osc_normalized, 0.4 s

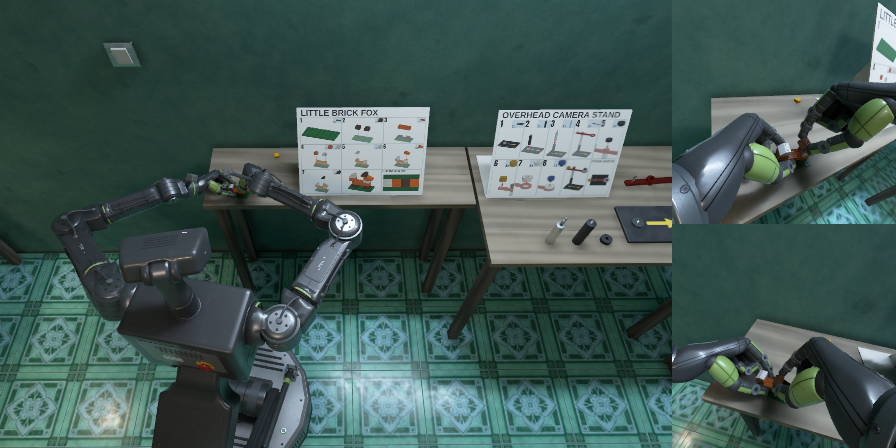R 551 69 836, -2 50 -87, 99 12 4, 3, tips 17 35 124, 15 61 126, 7 45 63, -11 43 56, -22 42 51. L 550 100 800, 7 -77 -64, -100 -6 -4, 3, tips 16 -35 124, 16 -60 125, 6 -45 63, -10 -43 56, -22 -42 50. Base. Camera -354 -431 2108, 54 10 -84, 19 -98 0

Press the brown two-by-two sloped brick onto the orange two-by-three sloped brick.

[0.003, -0.019, 0.000, 0.000, 0.000, 0.000, 1.00, 0.005, 0.047, -0.019, 0.007, -0.041, -0.016, 0.000, 0.000, 0.000, 0.001, -0.001, -0.007, -0.002, 0.000, -0.006, 0.000, 0.000, 0.000, 0.000, 0.000, 0.000, 1.00, 0.000, 0.000, 0.000, 0.000, 0.000, 0.000, 0.000, 0.000, 0.000, 0.000, 0.000, 0.000, 0.000, 0.000, 0.000, 0.000, 0.000, 0.000]
